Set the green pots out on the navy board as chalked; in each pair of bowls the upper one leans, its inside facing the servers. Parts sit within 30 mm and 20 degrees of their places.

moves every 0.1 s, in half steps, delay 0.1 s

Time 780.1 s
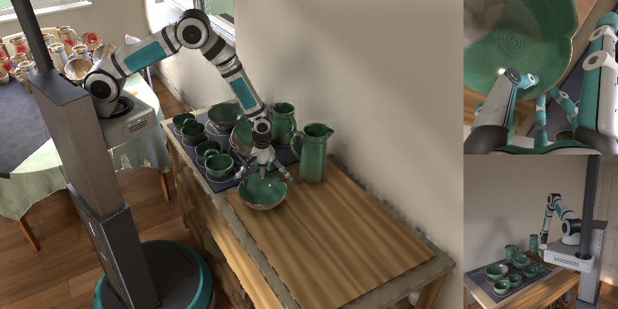C538 R519752540500600500508500600023t500481644i609465633m512516645r489516645l391465632e467601541

Rt500498501i502499498m501501501r499502501l498499498
hold
Rt500495504i504498496m502503503r498503503l496498496
Rt500502501m499499501r501498501
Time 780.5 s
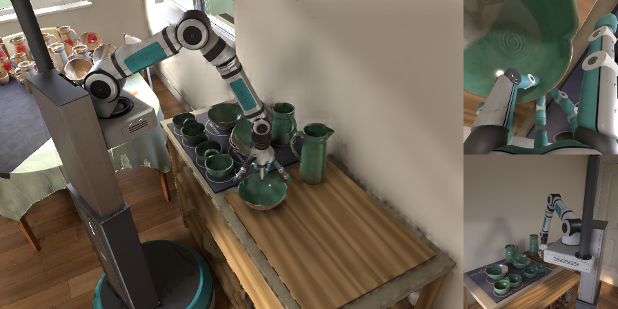C538 R518753540500600500508500600025t500479645i608465633m512516645r489516645l391465633e467602541

Rt500504500m497497500
Rt500506500m497496500r503496500
Rt500505500m497496500r503496500
R498498499t500505500m497496500r503496500
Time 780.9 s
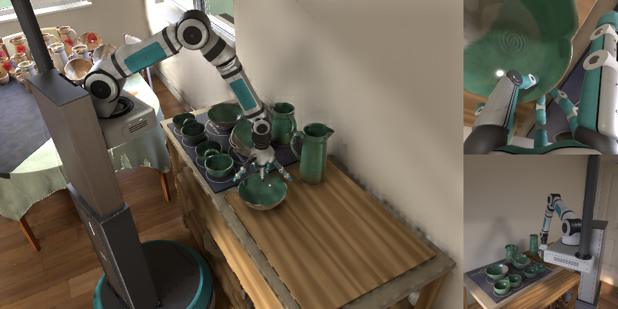C538 R518753540500600500508500600021t500482646i610464632m511515647r489515647l390464632e467602541

Rt500505500m497496500r503495500
Rt500505500m497496500r503495500
Rt500505500m497496500r503495500
Rt500501500m497495500r504495500
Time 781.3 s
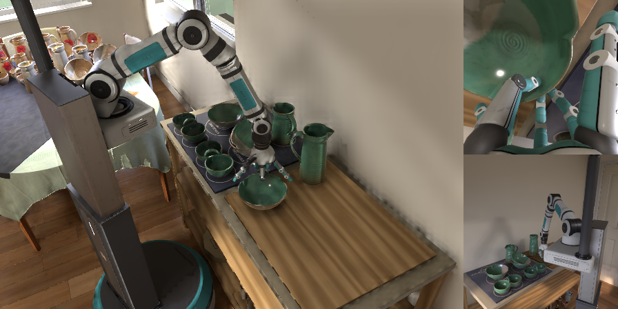C538 R519753540500600500508500600010t500488647i610464632m508511647r492510647l390464632e467602541

Rm496495499r505494501
Rt500503499m498498499
Rt500514492i501500499m492491492r508490491l499500499
Rt500525484i498501501m487483485r514483482l502501502
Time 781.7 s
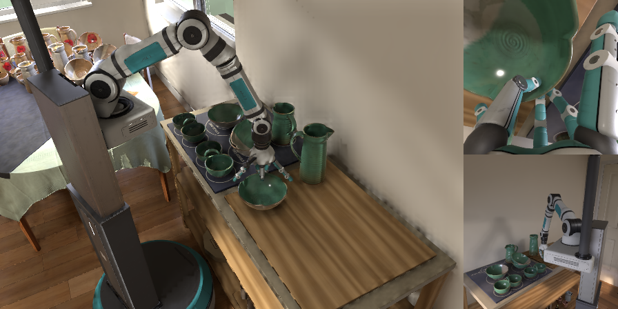C538 R519752540500600500508500600005t500488647i610464632m507508648r494506650l390464632e467602541

R498496499t500530476i495502504m483478479r517478475l505502504
R500482500t500528478i494502505l506502505
R498464499i496501503r518477477l506502505
R497442501t500526480i498501501l506502505
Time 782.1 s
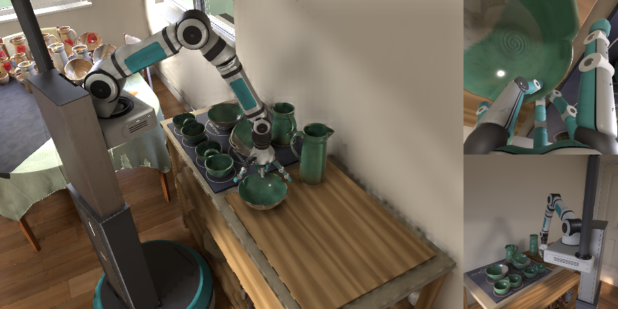C538 R519751539500600500508500600001t500493645i603466638m505508646r494506647l394466635e467601541

R497424501i499501501
R497412501
R497408501t500528478i501500499m485480482r517479479
R498422499
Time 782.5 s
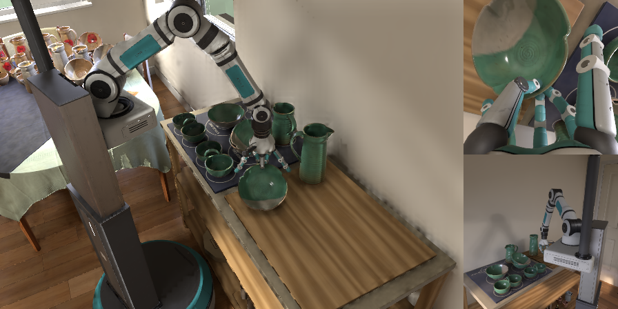C538 R519737540500600500508500600000t500491647i599468641m505505645r494504646l400467640e460590541

R498444499t500531475r517480480
R498468499i497500501
R498486499i496501502
R498494499i495501503
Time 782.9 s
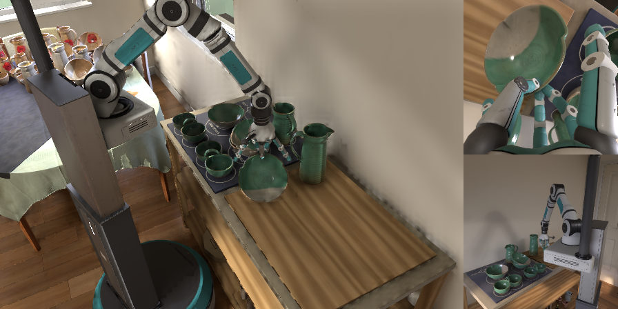C538 R519725540500600500508500600000t500489648i599468641m505505645r494504646l400468640e454583541

Ri495502503
R497492503
R491478514498502499500
R484462533497506501500
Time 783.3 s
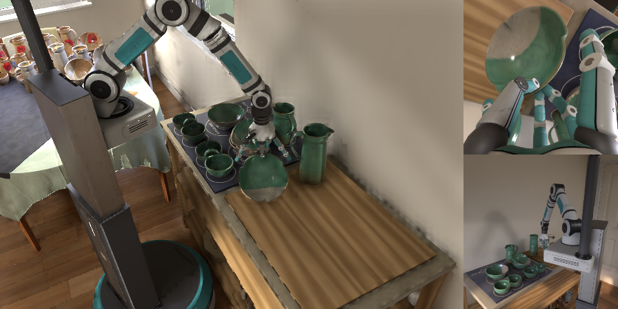C538 R519725540500600500508500600000t500489647i593470644m505505645r494504646l400468640e454583541

R473456559497514503500
R466458582497518503500
R463466593497520503500i499500500
R464470596497520503500
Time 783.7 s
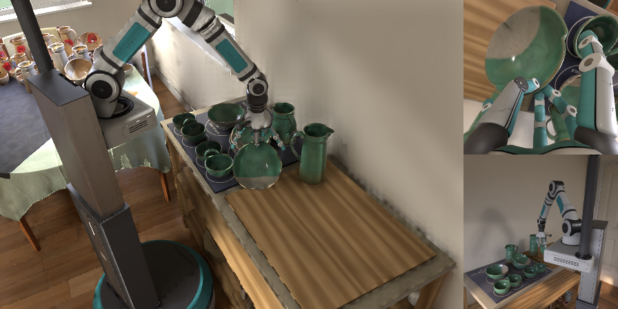C538 R514717552499600499516501599000t500489647i592470644m505505645r494504646l400468640e449577547

R465474598497522503500i499500500
R471476600497522503500i498501501
R471480600497522503500
R475482601497522503500
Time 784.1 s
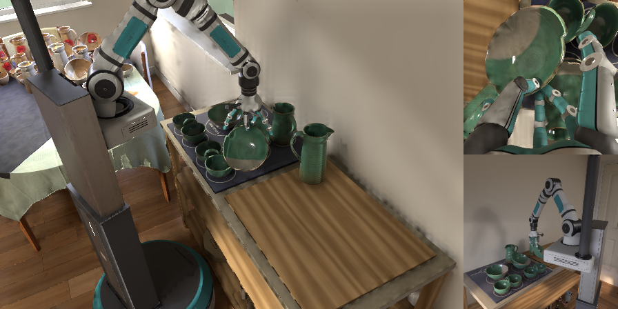C538 R508713570497600498530503595000t500489647i591470644m505505645r494504646l400468640e443574557

R477482602496522505500
R481486603496522505500
R483488603497522503500
R485488602497522503500
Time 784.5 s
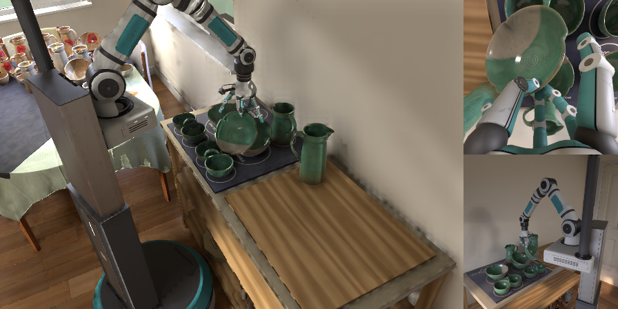C538 R502709595493600496547506588000t500489647i589471645m505505645r494504646l400468640e441575567

R489488603497522503500
R491492604495522503500
R493494605495522503500
R495496603497522503500
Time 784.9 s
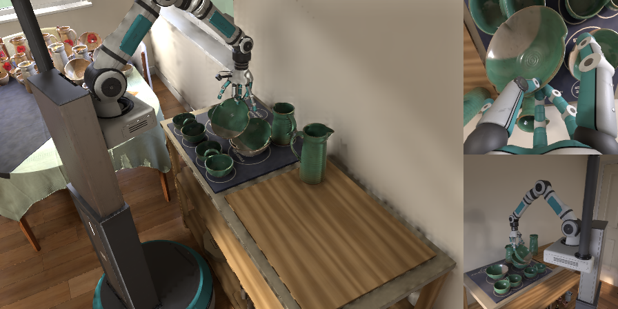C538 R500708618491599495561510579000t500489648i589471645m505505645r494504646l400468640e441580578

R500498602497522503500
R502500601495522503500
R506504602495522503500
R508508603497522503500
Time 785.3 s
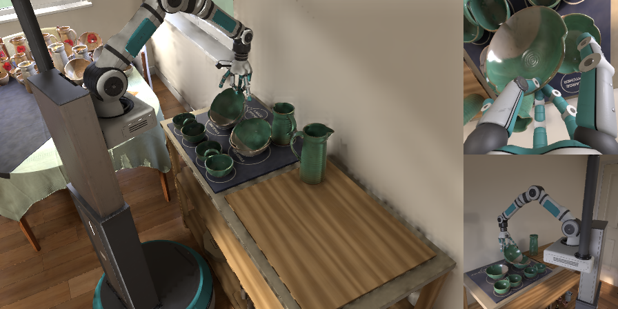C538 R499709641489599493573513567000t500489647i589471645m505505645r494504646l400468640e442590590

R510512597497520503500
R510516589497518503500
R510528576497516503500
R510538564497514501500
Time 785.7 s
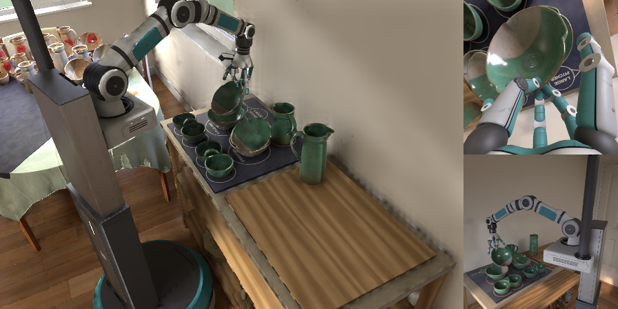C538 R501712663486599492582516554000t500489647i589471645m505505645r494504646l400468640e445608601

R509550538497508501500
R506554514
R504556499
R505552497502500501500
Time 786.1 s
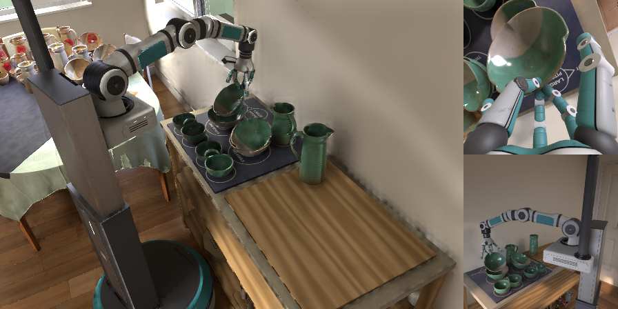C538 R503723673484598491586518548000t500489648i589471645m505505645r494504646l400468640e447629607

R503544497
R501530498
R501514496
R499502496
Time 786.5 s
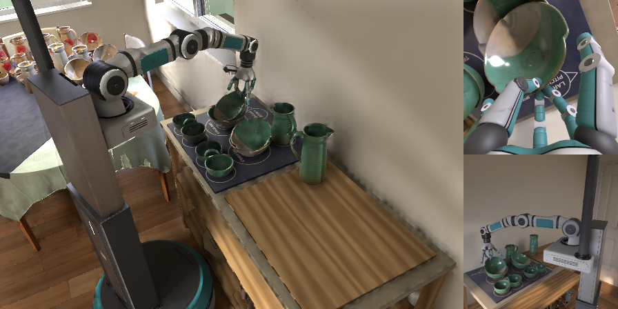C538 R504734674484598492586518548000t500490647i589471645m505505645r494504646l400468640e448639607

hold
hold
R499496496t500527480m487484486r515483484
R499502496t500512493m494493495r507492494
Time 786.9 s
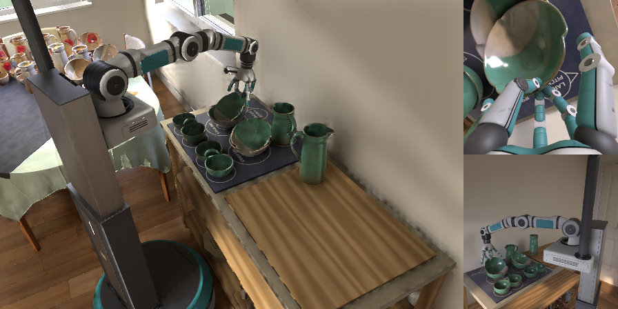C538 R504735674484598492586517549000t500490647i589471645m505505645r494504646l400468640e448641607

Rt500499500m500501500r499500500
hold
Rm500501500r500501500
Rt500501499m500501500
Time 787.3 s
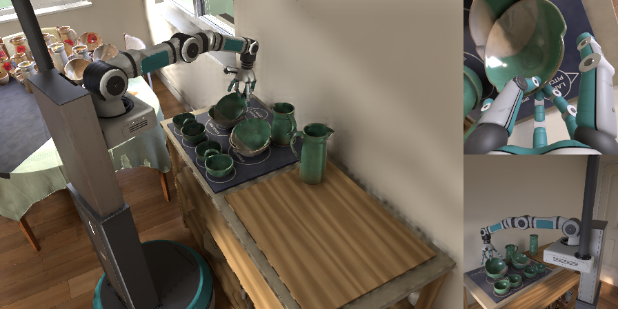C538 R504735674484598492586518549004t500487648i589471645m506506645r493504647l400468640e448642607

Rt500500499m501502500r500502500
Rt500496498i506498497m503505500r497506499l497499498
Rt500492498i513496492m505509501r495510500l493498495
Rt500492497i513496492r496510500l491497492
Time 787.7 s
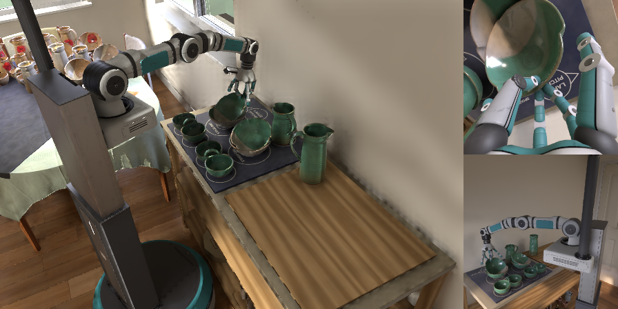C538 R504735674484598492586518549008t500485648i590471645m507508645r492506646l400468640e448642607

Ri513496492l492497493
Rt500499500i511496492l493498494
R498498493t500502501i510496492
R499496491m500501500l493498494
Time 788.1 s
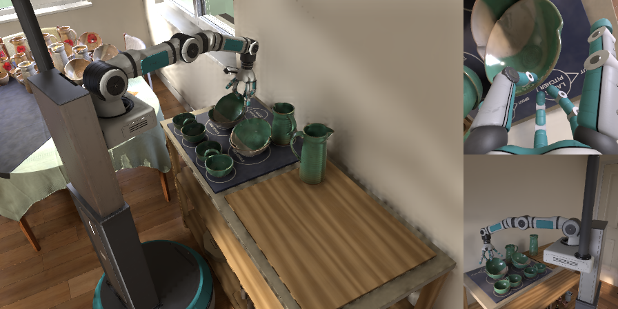C538 R504735674484598492586518548025t500477645i607466635m512515646r488516646l394465635e448642607

Rl496499496
Ri503499497l497499497
hold
hold
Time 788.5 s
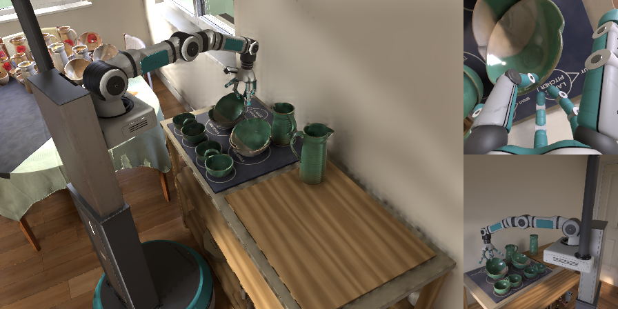C538 R504735673484598492586518549024t500479646i611464631m512516646r488516646l388464630e448641607

R494472494t500497500i503499498m502503500r498503500
R488446490t500493500m504506500r496506500
R490430486501502498500t500490500i502500498m506508500r494508500
R494436477500506500500t500489500i501500499m507510500r493510500
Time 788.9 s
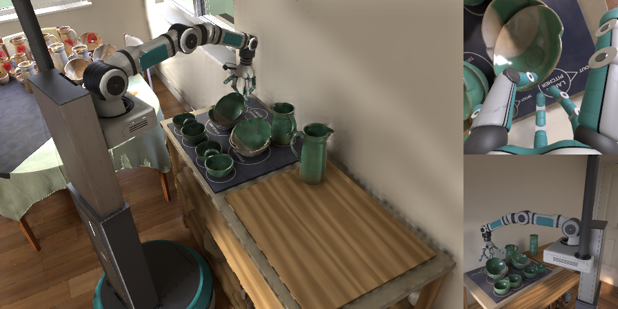C538 R503728672484598492586517548032t500475646i612463630m514519646r486519646l387464629e448633607

R513444458499518497500t500489500m508510500r493510500
R532454439497530497500t500489500m508510500r493510500
R540460424495534496500t500489500m507510500r493510500
R543466423495536494500t500488500m507510500r493510500
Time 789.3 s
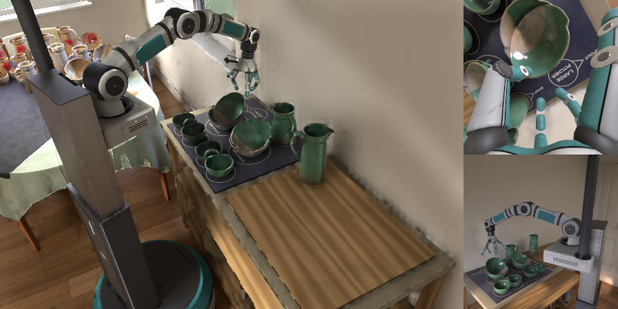C538 R507717663485599493593516534060t500462646i613463629m522530646r478530646l387464629e448617602

R541470423495538494500t500488500m507510500r493510500
R543474421495538494500t500488500m507510500r493510500
R543476421495538494500t500489500m507510500r493510500
R543476421497538495500t500489500m507510500r492510500
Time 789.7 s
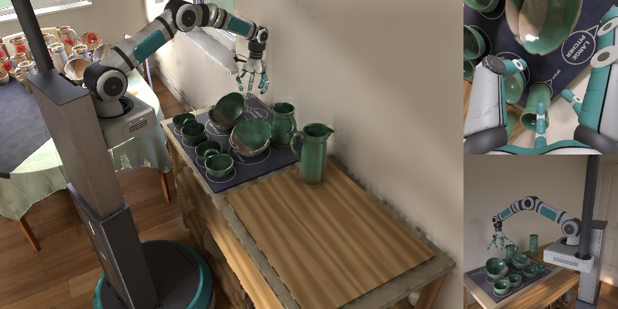C538 R516711646488599494599513506088t500447646i613463629m530542646r470542646l387464629e451607594

R541476423497536495500t500489500m507510500r492510500
R541478423497536495500t500489500m507510500r492510500
R541480423497538495500t500490500m507509500r494509500
R543482421497538495500
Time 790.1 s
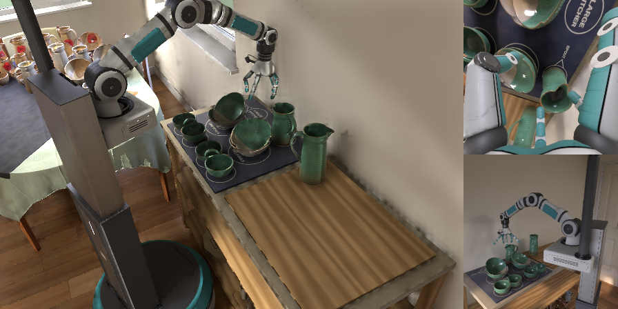C538 R524707632489599495598510482112t500435647i613463629m537552646r462552647l387464629e454600585

R543482423497538495500
R543482423497538495500m501501500
R541482423497538497500
R541484423497536497500
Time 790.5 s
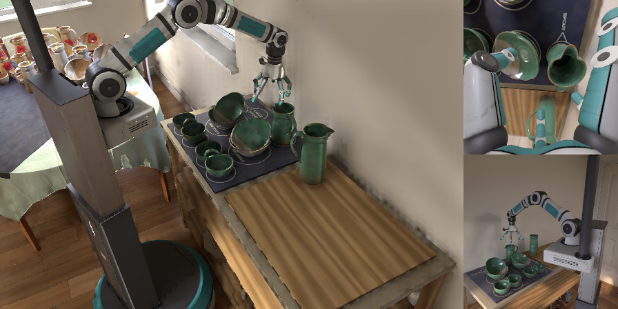C538 R535703614492600496587505451126t500429647i613463629m542557646r458557647l387464629e457597577

R540484424497536495500
R540484424497538495500
R541484423499538496500
R541488423499538496500
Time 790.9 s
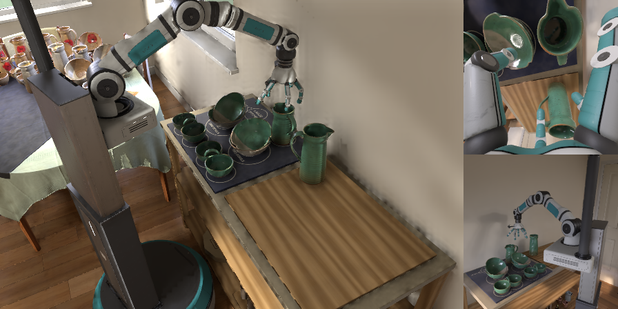C538 R545700597493600497570502428126t500429647i613463629m542558646r458557647l387464629e460597569

R543488423499538496500
R542488425499538496500
R540490424499538496500
R538490424499536496500
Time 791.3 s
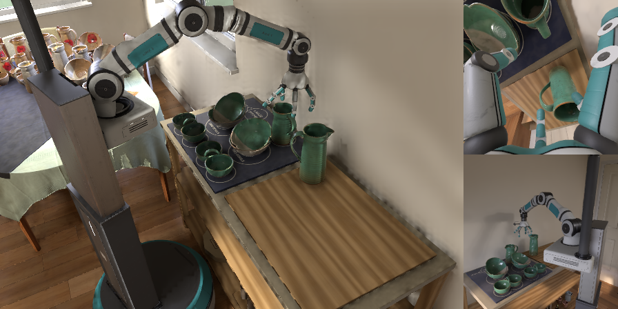C538 R554698581496600498546501411126t500429647i613463629m542558646r458557647l387464629e463599561

R540492424499536496500
R540494424499538496500
R540496424499538496500
R537498428501536496500
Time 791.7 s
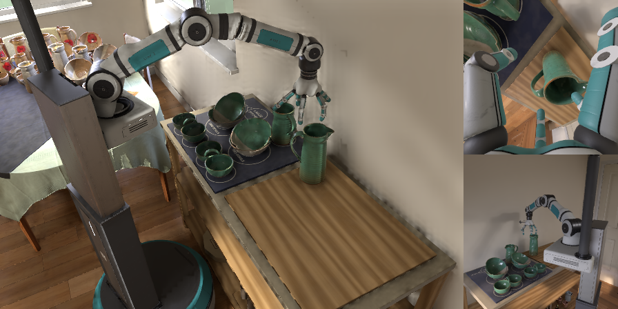C538 R563697564498600499519500402126t500429647i613463629m542558646r458557646l387464629e467604553

R534502437501532496500
R527508448501526498500
R518514464499518497500
R509514478499512497500
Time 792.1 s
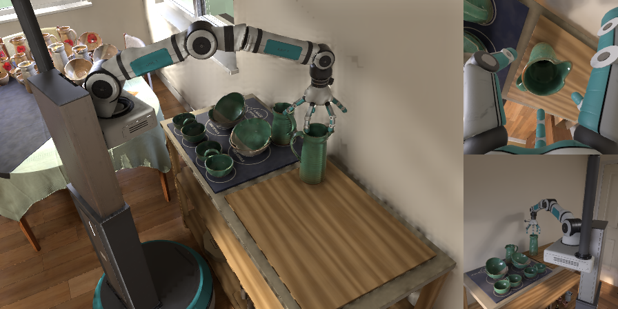C538 R571699551499600500497500400126t500429647i613463629m542558646r458557646l387464629e471612547

R503508490
hold
R498498499500500500500
hold
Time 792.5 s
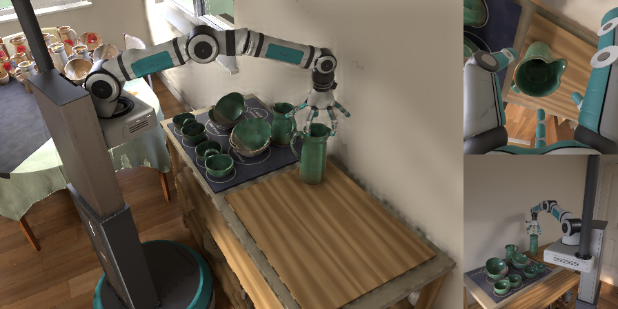C538 R572701549500600500494500400126t500429647i613463629m542558646r458557646l387464629e472615546

hold
R496496501
hold
R493508502500498500500t500504500m498497500r502497500
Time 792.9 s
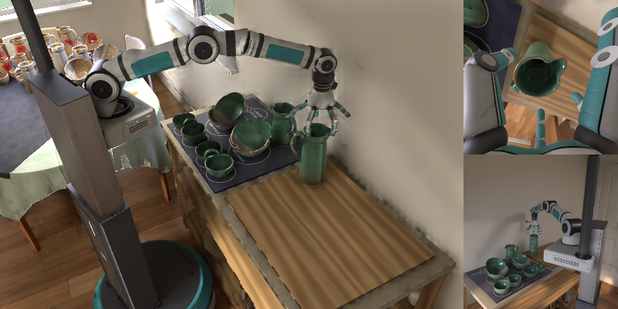C538 R572700549500600500493500400126t500429647i613463629m542558646r458557646l387464629e473616545

R488530505500494500500t500506500m496494500r504494500
R486550504500492500500m497496500r503496500
R489558503m497496500r503496500
R493552502501498498500m497496500r503496500
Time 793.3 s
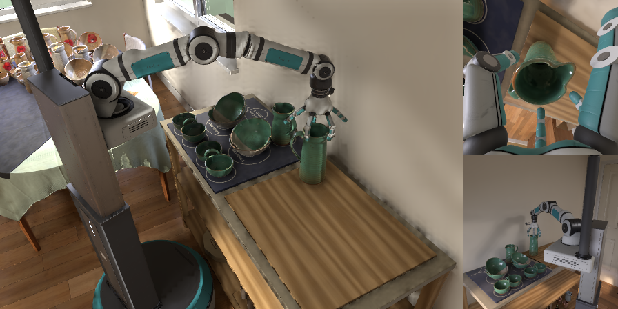C538 R571708550500600500497500400116t500434646i613463629m539553646r461553646l387464629e473616546

R496540501t500501500m497496500r503496500
R496524499t500502500
R496510499t500504500
Rt500504500
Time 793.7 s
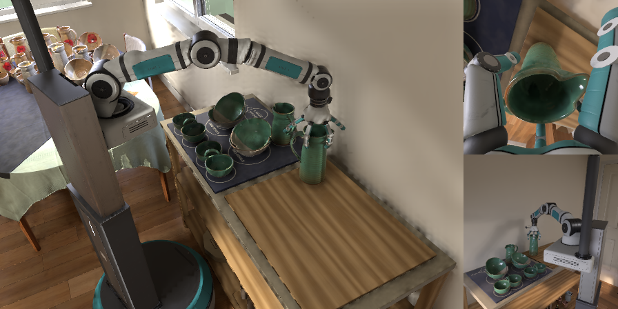C538 R570717550500600500498500400108t500436646i613463629m536550646r464550646l387464629e474620546

R497496501t500502500i499500501m498497500r502497500
Rt500508500i496501504m494493500r505493500l504501504
Rt500502500i501500500m498497500r502497500l500499500
Rt500504500i501500499m497497500r503496500
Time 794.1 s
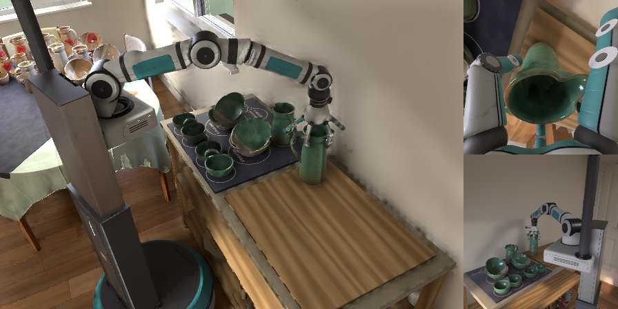C538 R570717550500600500498500400102t500440647i612463630m534547646r466547646l388464630e474620546

Rt500505500m497496500r503496500l498499498
Rt500509500m495493500r505493500l499500499
Rt500511500m494491500r506491500
Rt500507500m497496500r503496500
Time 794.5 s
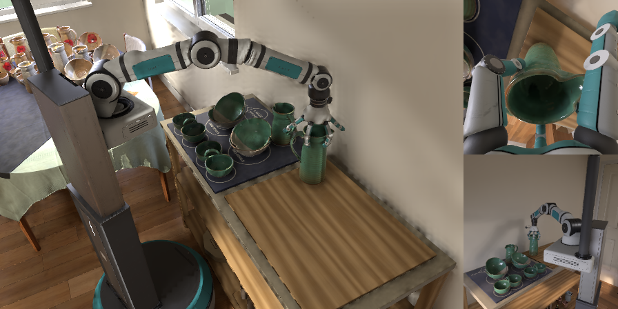C538 R570717550500600500498500400086t500448647i610464631m530541647r471541647l388463630e474620546

Rt500499500m501500500r503496500
Rt500512497i501499499m494491498r506492498l502501502
Rt500524492i498500501m487482494r512483494l505502505
Rt500535487i495501504m481475490r517477490l506502505
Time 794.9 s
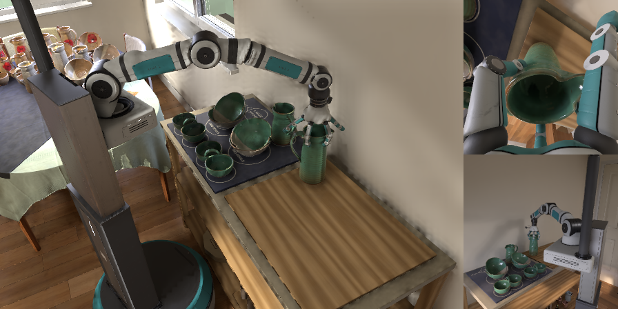C538 R570717550500600500498500400081t500450646i610464632m529540647r473538647l388464630e474620546

R496492499t500532488i493502506m482475490l506502505
R496482499t500531489i494502505r516476490l506502505
R498468499t500530489i494502505l506502505
R497452501m483474490l506502505
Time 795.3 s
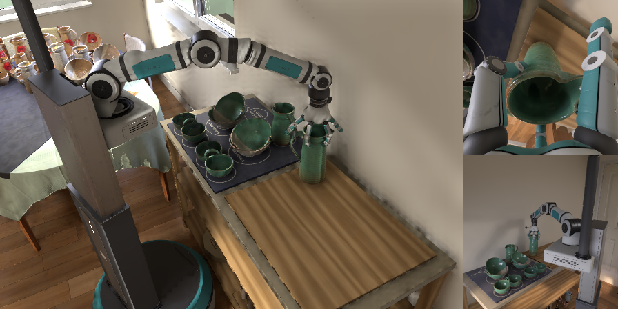C538 R570716550500600500498500400079t500453645i604466637m528540646r473538646l395466636e473620546

R496448501i496502503
R496448501
R496460501
hold
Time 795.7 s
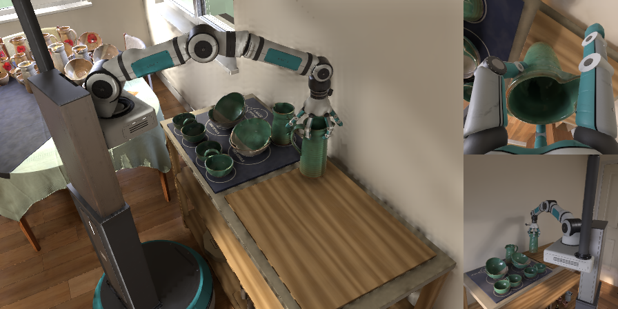C538 R570707550500600500498500400079t500453645i599468640m528540646r473538646l400468640e472615546

hold
R498492499
hold
hold
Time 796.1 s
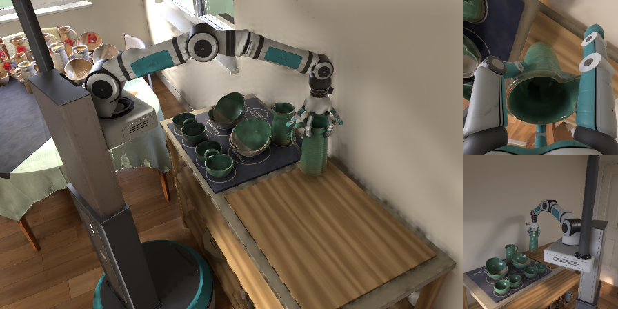C538 R571706550500600500498500400079t500453645i599468641m528540646r473538646l400468640e472614546

B501504500
B504516500
B508531500
B511543500
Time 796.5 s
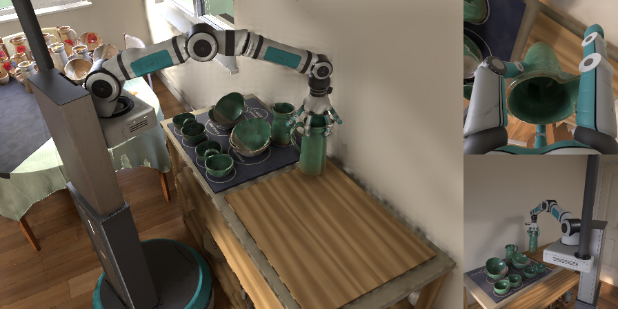C538 R569707553500600500498500400079t500453645i599468641m528540646r473538646l400468640e471614548

B513548501
B512544501
B508532500
B503515500
